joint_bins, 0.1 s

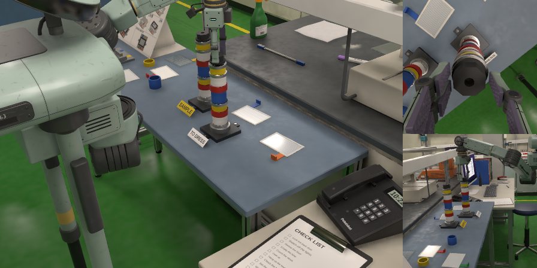R joints -75 117 72 87 62 107 -157, 668 207 281, 0 0 -100, -69 -72 0, 52. Torso joints 613. Base. Camera -77 -907 843, 44 72 -53, 84 -55 -6

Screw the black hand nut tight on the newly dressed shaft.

128 128 128 128 128 128 128 80 128 128 128 128
